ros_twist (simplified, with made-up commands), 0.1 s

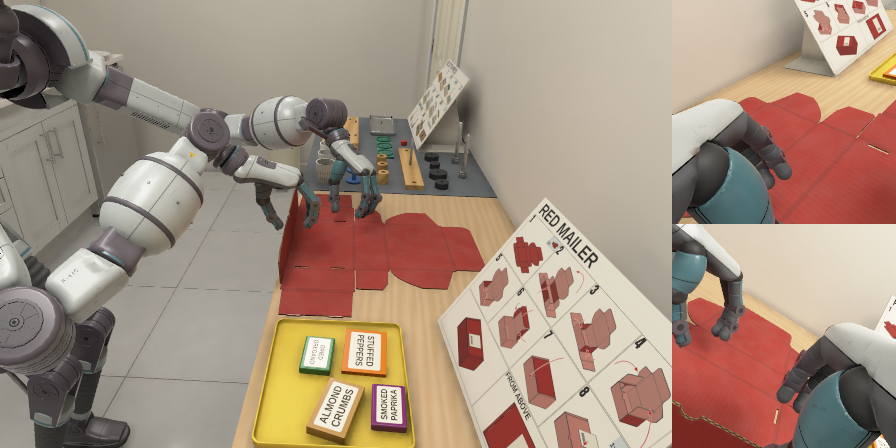R 723 -77 967, 23 5 -97, 97 1 23, 46, tips 23 27 153, 29 94 155, 6 93 155. L 845 73 927, -12 -33 -93, -88 47 -5, 48, tips 22 -24 153, 30 -92 155, 6 -93 154. Base. Camera 847 -1011 1460, -3 88 -47, 100 4 3

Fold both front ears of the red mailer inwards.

right_twist: {linear: {x: -0.061, y: -0.193, z: 0.030}, angular: {x: -0.18, y: 0.53, z: 0.01}}
right_gripper: {position: 0.049}
right_thumb: {thumb_x: -0.005, thumb_y: -0.016, thumb_z: -0.004}
right_index: {index_x: 0.000, index_y: 0.000, index_z: 0.000}
right_middle: {middle_x: 0.000, middle_y: 0.000, middle_z: 0.000}
left_twist: {linear: {x: -0.144, y: 0.144, z: 0.108}, angular: {x: 0.57, y: -0.11, z: 0.74}}
left_gripper: {position: 0.050}
left_thumb: {thumb_x: 0.000, thumb_y: 0.000, thumb_z: 0.000}
left_index: {index_x: 0.000, index_y: 0.000, index_z: 0.000}
left_middle: {middle_x: 0.000, middle_y: 0.000, middle_z: 0.000}
cmd_vel: {linear: {x: 0.000, y: 0.000}, angular: {z: 0.00}}
